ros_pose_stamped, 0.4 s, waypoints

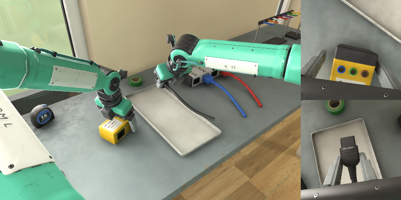R 776 208 950, 48 25 -84, 47 -88 0, 33. L 657 357 873, 23 -13 -96, -53 -85 -1, 95. Camera 71 246 1416, 79 2 -61, 1 -100 -2
right_pose: {position: {x: 0.7764, y: 0.2081, z: 0.9504}, orientation: {x: -0.931, y: -0.230, z: -0.276, w: 0.068}}
right_gripper: {position: 0.0330}
left_pose: {position: {x: 0.6570, y: 0.3569, z: 0.8735}, orientation: {x: 0.953, y: -0.272, z: 0.130, w: 0.030}}
left_gripper: {position: 0.0948}

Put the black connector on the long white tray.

right_pose: {position: {x: 0.7964, y: 0.2059, z: 0.9466}, orientation: {x: -0.934, y: -0.211, z: -0.281, w: 0.064}}
right_gripper: {position: 0.0000}
left_pose: {position: {x: 0.6567, y: 0.3570, z: 0.8735}, orientation: {x: 0.953, y: -0.272, z: 0.130, w: 0.030}}
